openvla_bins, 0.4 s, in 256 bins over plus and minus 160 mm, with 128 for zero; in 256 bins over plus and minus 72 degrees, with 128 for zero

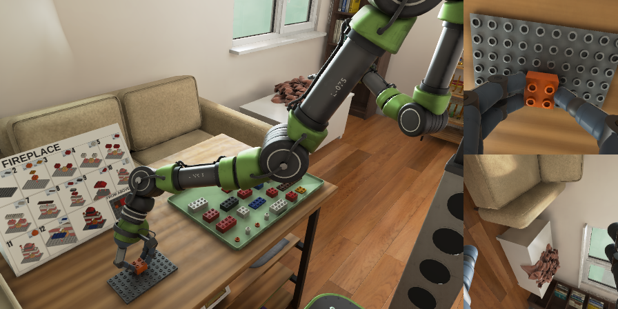R 361 -257 1453, -47 5 88, -30 -95 -10, 126, tips 0 -75 146, 12 74 147, -12 74 147. L -249 287 917, 1 86 51, -65 39 -65, 25, tips 0 21 144, 12 -21 146, -12 -22 146. Base. Camera 751, 4 -87 -50

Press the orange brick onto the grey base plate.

128 128 128 128 128 128 255 128 128 128 128 128 128 128 128 128 128 131 130 128 128 128 22 128 128 128 128 128 128 128 128 128 128 128 128
